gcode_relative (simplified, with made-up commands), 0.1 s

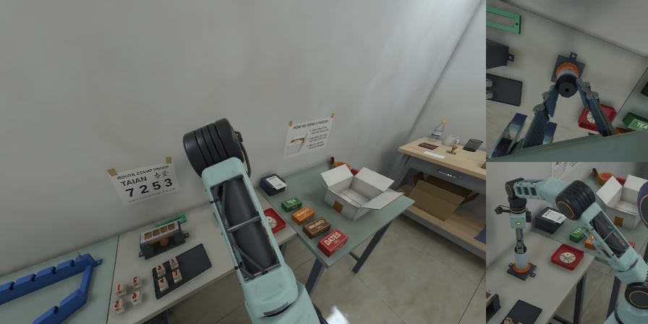R 599 -15 1009, -1 1 -100, 67 -74 -1, 43. Base. Camera 5 104 1541, 81 -30 -50, -34 -94 0

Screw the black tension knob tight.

G91 G1 X0.5 Y0.3 Z-0.8 A0.0 B-0.1 C13.2 S43.5
